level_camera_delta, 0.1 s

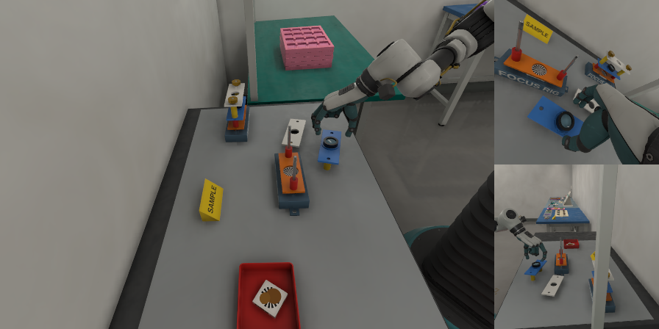R 211 437 603, -1 100 0, -95 -1 30, 65, tips 15 7 124, 24 87 125, 6 87 125, -10 40 66, -21 39 59. Base. Camera 538, -5 67 74, 100 7 0

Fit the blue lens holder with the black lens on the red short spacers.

R500512500500500500499t500500500i500500500m500500500r500501500l500500500 B500500500
